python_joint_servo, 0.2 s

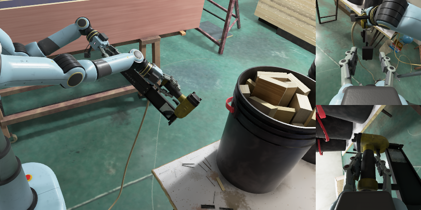R joints 58 -18 24 -68 -60 152, 757 -173 895, 62 -58 -53, -59 11 -80, 35. L joints 26 3 89 60 -80 -38, 585 72 943, 36 -83 -43, -79 -52 33, 60. Torso joints 448. Camera 162 -917 1645, 43 62 -66, 86 -49 10
right.servo_j([1.019, -0.316, 0.418, -1.182, -1.044, 2.650])
right.gripper.move(0.035)
left.servo_j([0.454, 0.053, 1.546, 1.052, -1.399, -0.659])
left.gripper.move(0.060)
torso.move(0.448)

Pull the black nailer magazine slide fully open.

right.servo_j([0.987, -0.320, 0.486, -1.184, -1.054, 2.611])
right.gripper.move(0.000)
left.servo_j([0.428, 0.120, 1.612, 1.116, -1.412, -0.642])
